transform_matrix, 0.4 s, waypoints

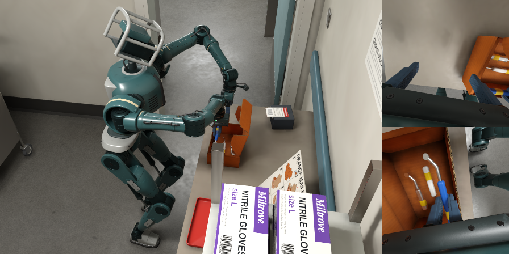R 413 33 90, -1 -1 -100, -100 -3 1, 13. L 446 226 96, 0 -10 -99, 2 -99 10, 110. Base. Camera 606 -1357 1410, -17 72 -67, 98 20 -3
right matrix: 0.034 -0.999 -0.010 0.413 -0.999 -0.033 -0.010 0.033 0.010 0.010 -1.000 0.090; gripper: 0.013
left matrix: 1.000 0.016 0.004 0.446 0.016 -0.995 -0.101 0.226 0.002 0.101 -0.995 0.096; gripper: 0.110
base: 0.000 0.000 0.000

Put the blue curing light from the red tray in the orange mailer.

right matrix: 0.034 -0.999 -0.005 0.413 -0.999 -0.034 -0.006 0.036 0.005 0.005 -1.000 0.025; gripper: 0.010
left matrix: 1.000 0.016 0.004 0.446 0.016 -0.995 -0.101 0.226 0.002 0.101 -0.995 0.097
